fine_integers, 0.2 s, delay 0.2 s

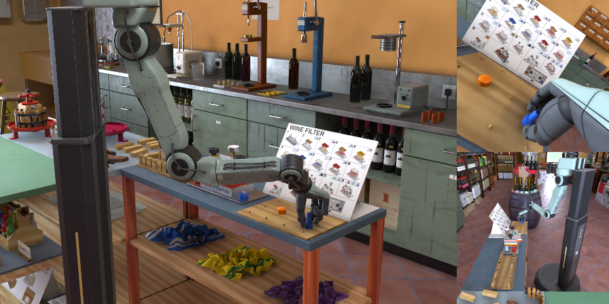R 624 5 28, -2 10 -99, 76 65 5, 30, tips 20 32 149, 31 81 150, 9 81 150, -13 49 80. Base. Camera 353 -1784 763, 0 96 -27, 100 0 -1
62428,512,2771,-12829,-28003,-1284,2966,1957,3191,14882,3094,8060,14998,863,8074,14998,-1344,4872,7957,0,0,0

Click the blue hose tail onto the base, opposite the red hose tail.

62424,510,2777,-12829,-28002,-1283,1741,1958,3635,14883,3098,7214,15006,862,7383,15000,-1342,4872,7968,-2,-1,2
